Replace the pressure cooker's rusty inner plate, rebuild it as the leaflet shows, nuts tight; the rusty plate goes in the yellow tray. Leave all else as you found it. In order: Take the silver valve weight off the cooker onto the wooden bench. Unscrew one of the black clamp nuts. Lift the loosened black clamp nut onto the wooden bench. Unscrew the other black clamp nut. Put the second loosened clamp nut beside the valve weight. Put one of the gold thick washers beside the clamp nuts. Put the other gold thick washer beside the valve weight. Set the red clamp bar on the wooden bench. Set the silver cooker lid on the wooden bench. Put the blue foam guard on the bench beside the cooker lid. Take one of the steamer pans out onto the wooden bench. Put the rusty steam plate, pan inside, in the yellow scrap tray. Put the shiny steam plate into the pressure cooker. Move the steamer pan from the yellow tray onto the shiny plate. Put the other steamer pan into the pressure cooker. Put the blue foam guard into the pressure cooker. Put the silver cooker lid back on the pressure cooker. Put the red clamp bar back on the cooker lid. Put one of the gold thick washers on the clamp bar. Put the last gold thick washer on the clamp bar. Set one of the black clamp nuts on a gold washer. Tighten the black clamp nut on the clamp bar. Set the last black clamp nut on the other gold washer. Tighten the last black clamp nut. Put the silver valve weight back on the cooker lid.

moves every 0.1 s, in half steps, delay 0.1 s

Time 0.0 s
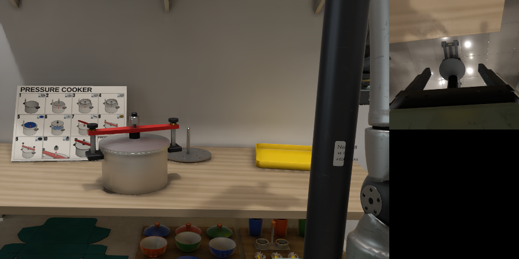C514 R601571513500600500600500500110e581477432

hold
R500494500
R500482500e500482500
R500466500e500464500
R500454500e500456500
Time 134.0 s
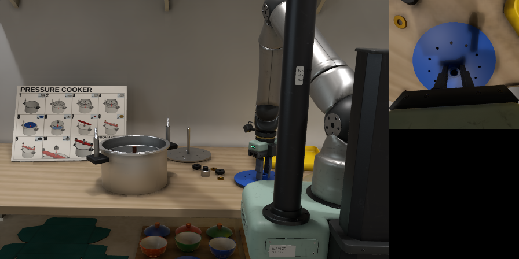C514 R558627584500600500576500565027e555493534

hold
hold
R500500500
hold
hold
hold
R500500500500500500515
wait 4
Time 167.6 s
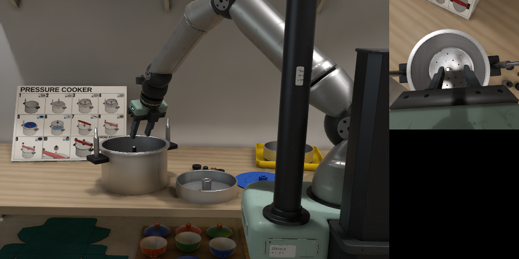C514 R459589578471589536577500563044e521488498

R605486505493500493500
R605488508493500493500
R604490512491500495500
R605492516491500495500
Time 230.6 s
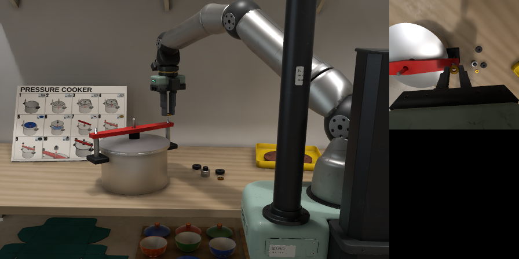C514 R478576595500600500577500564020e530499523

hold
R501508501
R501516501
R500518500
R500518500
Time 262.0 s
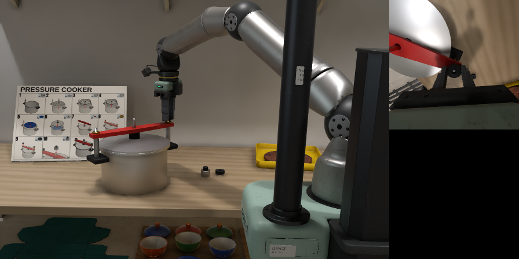C514 R478581595500600500550500587030e531500525

R499500501500616500500
R499500501500618500500e475506482
R499500501500618500500
R499500501500616500500
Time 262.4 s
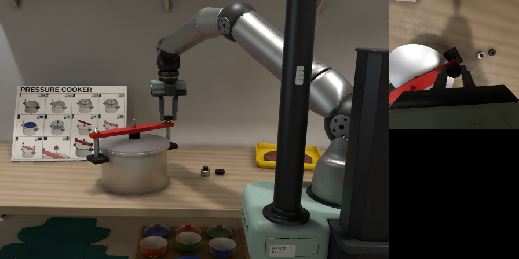C514 R478581595500600500599500515030e526501522

R500500503500616500500
R500500503500616500500
R500500503500616500500
R501500501500618500500
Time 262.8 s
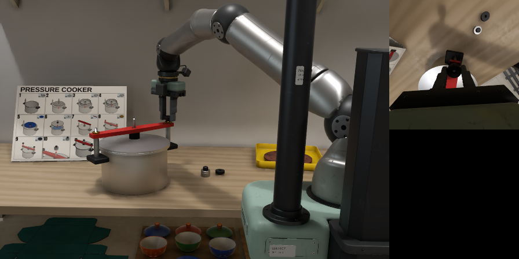C514 R478581595500600500574500433030e522502519

R501500501500618500500
R501500501499616499500
R501500501499608499500e480518489
R501500501500568500500
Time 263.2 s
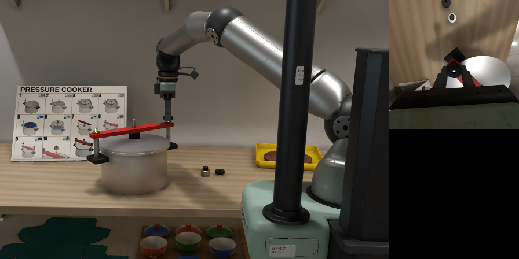C514 R478581596500600500495500400030e519504517

hold
R501500501499504499500
hold
hold
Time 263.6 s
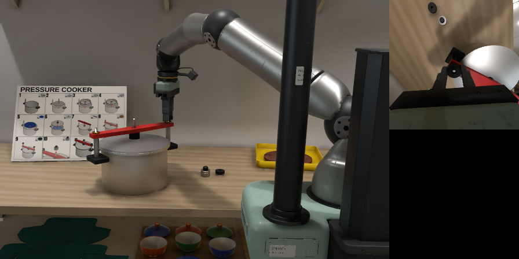C514 R478581596500600500475500403030e517506515

R500500500500500500510
hold
hold
hold
R501502499500490500500
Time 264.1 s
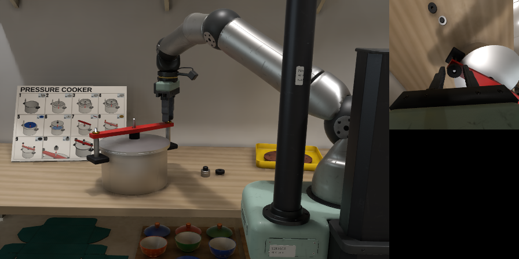C514 R478581596500600500475500403040e517506515

R501500499500450500500
R500500500500406500500
R501500501500386500500
R500500500500384500500
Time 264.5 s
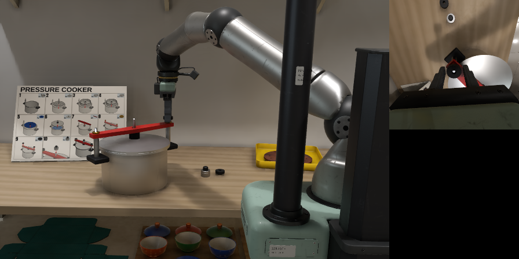C514 R478581596500600500512500401040e519504516

R500498500500384500500
R500498500500382500500
R500500500500384500500
R500500500500384500500e512498511
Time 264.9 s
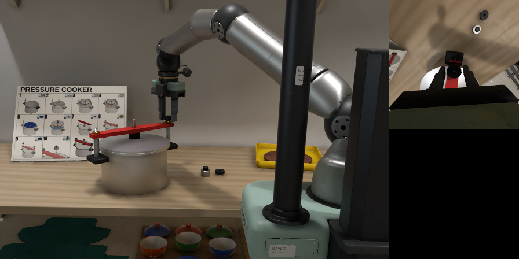C514 R478581596500600500585500447040e523502519

R500500500500382500500
R500500500500384500500
R500500500500384500500
R500500500501384499500
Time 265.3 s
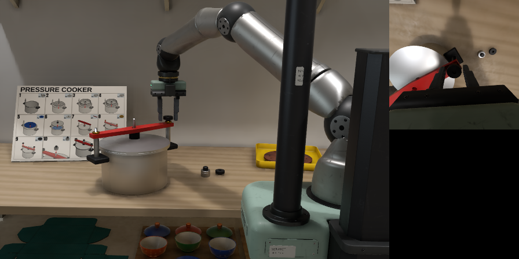C514 R478581595500600500594500533040e527501522

R500500500501384499500
R500500500500384500500
R500500500500382500500
R500500500500384500500
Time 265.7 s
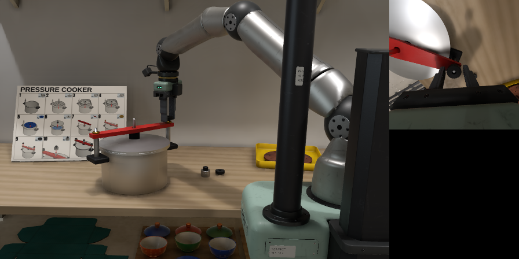C514 R478581596500600500533500594040e531500525

R500500500500384500500
R500500500500384500500
R500500500500384500500
R500500500500384500500e512502511
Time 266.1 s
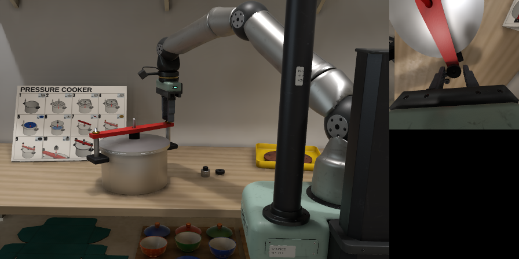C514 R478581596500600500448500585040e535500529

R500502500500384500500
R499500499500382500500
R501500501500384500500
R501500501500392500482
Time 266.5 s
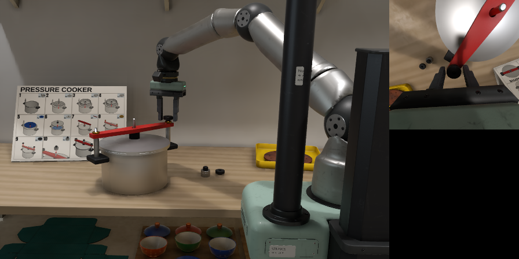C514 R478581595500600500401500512040e539501532

R500500500500434500500
R500500500500476500500
R500500500
R500500500500510500500
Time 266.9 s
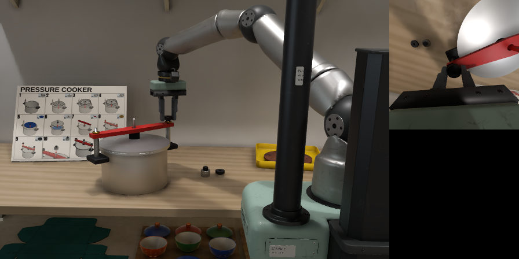C514 R478581596500600500408500461030e541502534

R500500500500552500500
R500500500500594500490
R500500500500612500500
R500500500500616500500
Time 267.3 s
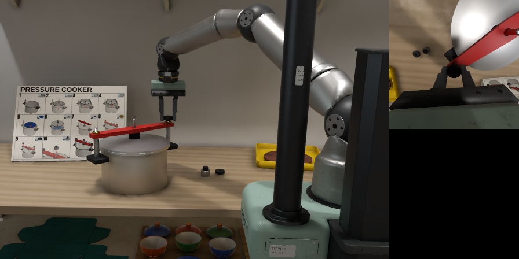C514 R478581596500600500400500498030e540501533

R500500500500618500500
R500500500500618500500
R500500500500616500500
R500500500500616500500
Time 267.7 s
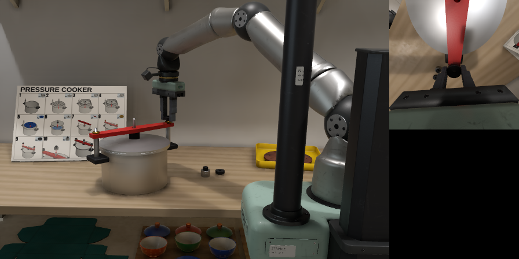C514 R478581596500600500435500576030e536500530

R499500499500616500500e474500481
R499500501500616500500
R499500501500616500500
R499500501500618500500
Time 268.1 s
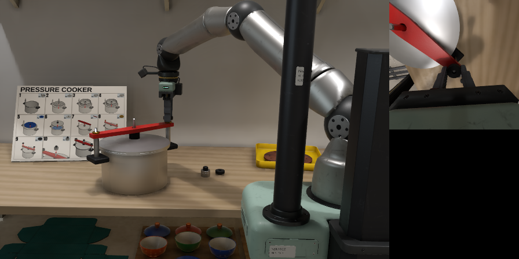C514 R478581595500600500519500598030e531500526

R499500501500618500500
R499500501500616500500
R499500501500616500500
R499500501500616500500
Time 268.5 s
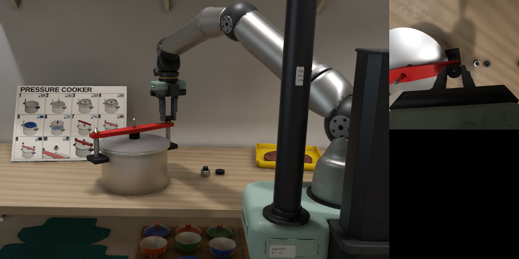C514 R478581595500600500588500547030e527501523

R499500501500618500500
R499500501500618500500
R500500503500616500500e475510485
R500500503500616500500
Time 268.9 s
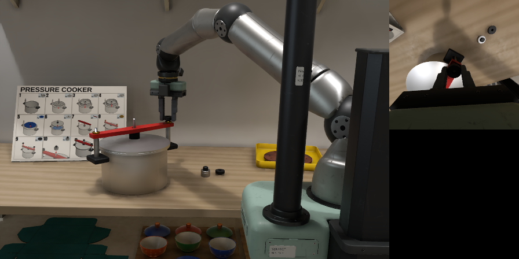C514 R478581595500600500592500460030e524502520

R501500501500616500500
R501500501500616500500
R501500501500618500500
R501500501500610500500
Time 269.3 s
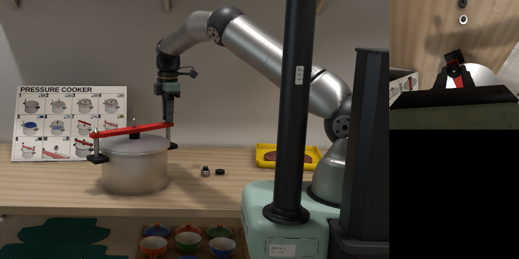C514 R478581595500600500527500404030e519504517

R500500500500568500500
hold
hold
R500500500500500500500
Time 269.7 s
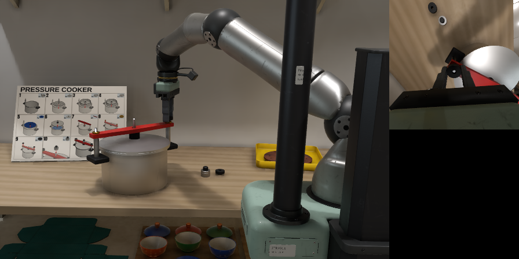C514 R478581596500600500475500403030e517505516

R500500500500500500510
hold
hold
hold
R500500500500492500500
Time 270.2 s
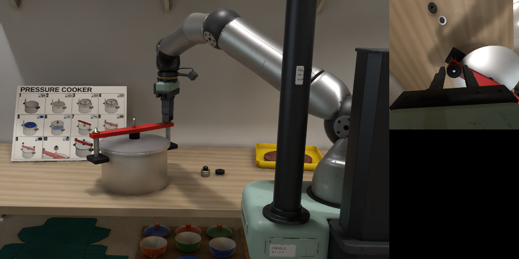C514 R478581596500600500475500403040e517505516

R500500500500450500500
R501500501500406500500
R503500500500388500500
R500500500500384500500e513494509
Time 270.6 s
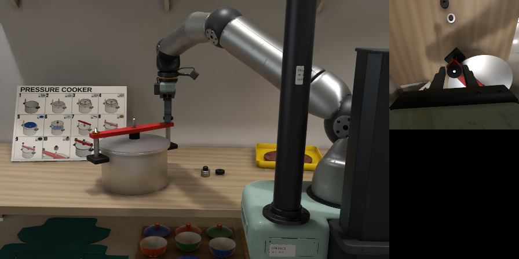C514 R478581596500600500512500401040e519504517

R499500499500384500500
R499500499500384500500
R501498501500382500500
R500500500500384500500
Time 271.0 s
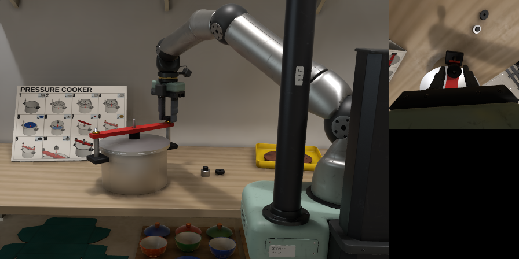C514 R478581595500600500585500447040e522502519

R500502500500384500500
R500500500500384500500
R500498500500384500500
R500498500500382500500
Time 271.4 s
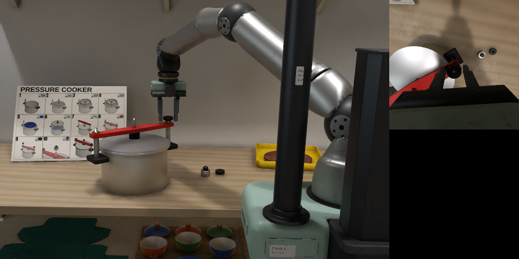C514 R478581596500600500595500533040e527501522

R500500500500384500500
R500502500501384499500e512500511
R500500500501384499500
R500500500500384500500
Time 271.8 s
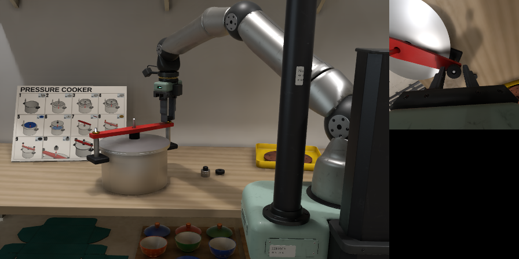C514 R478581596500600500534500594040e531500525

R501500501500382500500
R500500500500382500500
R499500499500384500500
R500500500500384500500
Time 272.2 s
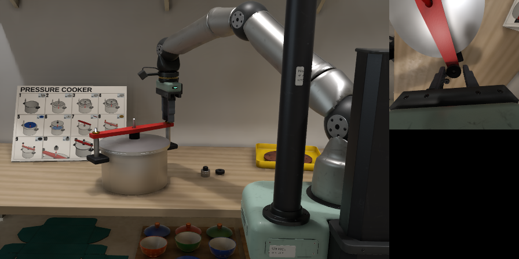C514 R478581596500600500447500585040e535500529

R500500500500384500500
R500500500500384500500e512502511
R500500500500384500500
R499500499500392500460
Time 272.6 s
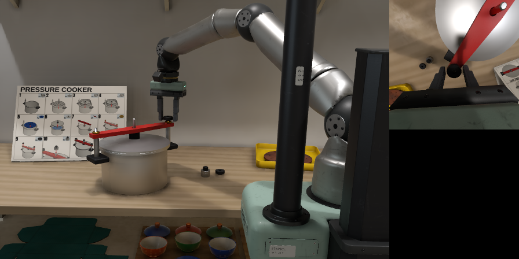C514 R478581596500600500401500513040e539501532

R501500501500432500500
hold
hold
R500502500500508500500
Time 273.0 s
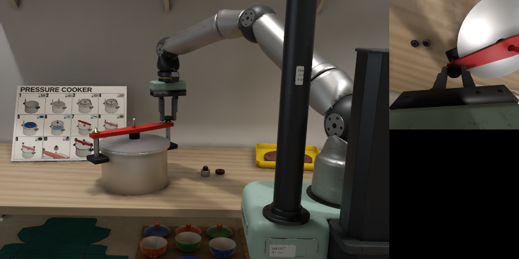C514 R478581596500600500408500461030e541502534

R500502500500548500500
R500502500500592500500
R500502500500612500500
R500502500500614500500
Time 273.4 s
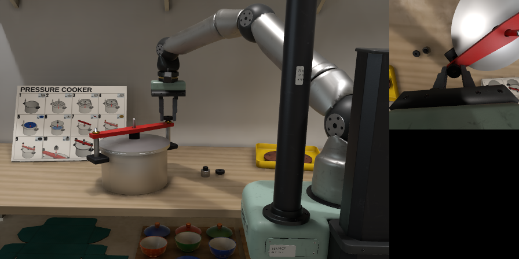C514 R478581596500600500400500496030e539501533

R500502500500614500500
R500502500500614500500
R500502500500614500500
R500502500500614500500
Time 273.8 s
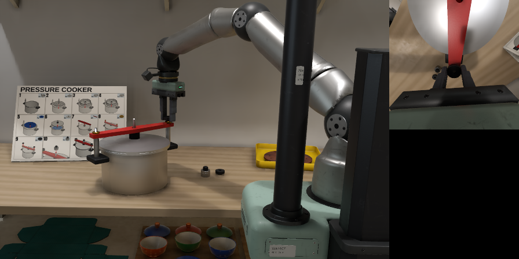C514 R478581596500600500433500574030e536501530

R500502500500614500500
R500502500500614500500e477500481
R500502500500614500500
R500502500500614500500
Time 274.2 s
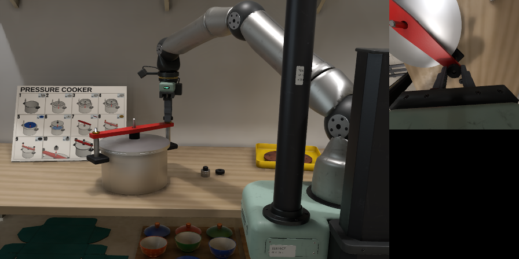C514 R478581595500600500514500599030e532500526

R500502500500614500500
R500502500500606500500
R500502500500566500500
hold
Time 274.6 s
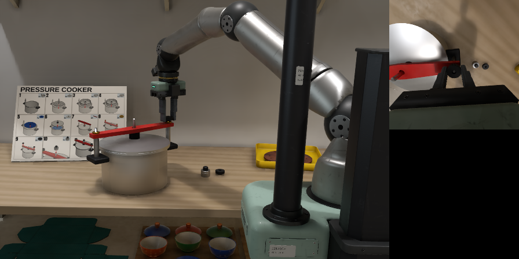C514 R478581595500600500583500555030e528501523

hold
R500502500500500500500
hold
R500502500500504500500
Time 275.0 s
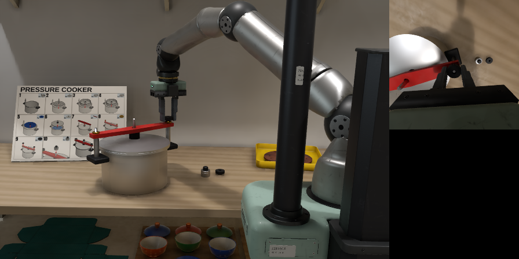C514 R478581595500600500589500546030e527501523

R500502500500526500500
R500502500500552500500
R500502500500566500500
R500502500500568500500
